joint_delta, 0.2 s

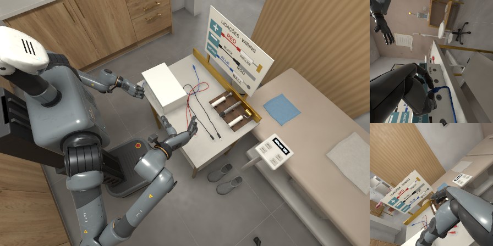R joints -29 53 42 140 -91 53 -104, 410 -217 1185, 36 88 -33, 87 -44 -22, 96, tips 17 -13 122, 29 106 123, 6 107 125, -18 107 121. L joints -41 61 -24 134 -26 -1 1, 359 181 869, 73 0 -68, -19 96 -21, 0, tips 16 -34 109, 25 -55 108, 6 -45 63, -14 -43 57. Torso joints 681. Base. Camera 293 -487 1827, 19 35 -92, 88 -47 0

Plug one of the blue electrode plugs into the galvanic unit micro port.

R500501500500500500501500 L500500500500501500500500t503493497i500507496m500500500r500500500 B500500500
